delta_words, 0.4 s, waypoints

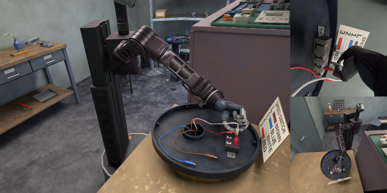R 263 438 486, -4 50 -86, 99 -7 -9, 0, tips 15 28 91, 16 46 92, 6 37 55, -8 35 49, -18 35 44. Base. Camera 575, -4 51 86, 100 7 0

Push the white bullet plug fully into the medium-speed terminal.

R down 8 away 1 tipleft 2 close 1t500504498i501496498m500500500r500500500l501500499 B500500500
